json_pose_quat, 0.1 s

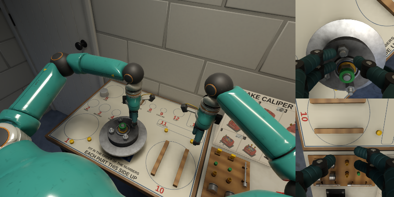R 420 -265 212, -1 0 -100, 100 3 -1, 28, tips 0 -23 145, 12 22 147, -12 22 146. L 423 -2 168, 0 0 -100, -85 -53 0, 25, tips 0 22 145, 12 -21 146, -12 -21 147. Base. Camera 21 -227 710, 68 28 -67, 42 -91 5
{"right": {"position": [0.420, -0.265, 0.212], "rotation": [0.004, -0.698, -0.716, 0.005], "gripper": 0.028, "thumb": [0.000, -0.023, 0.145], "index": [0.012, 0.022, 0.147], "middle": [-0.012, 0.022, 0.146]}, "left": {"position": [0.423, -0.002, 0.168], "rotation": [0.001, -0.875, 0.485, -0.001], "gripper": 0.025, "thumb": [0.000, 0.022, 0.145], "index": [0.012, -0.021, 0.146], "middle": [-0.012, -0.021, 0.147]}, "base": [0.000, 0.000, 0.000]}

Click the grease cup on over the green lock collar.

{"right": {"middle": [-0.012, 0.021, 0.146]}, "left": {"position": [0.423, -0.001, 0.160], "rotation": [0.001, -0.875, 0.484, -0.001], "gripper": 0.026, "thumb": [0.000, 0.022, 0.146], "index": [0.012, -0.020, 0.146]}}
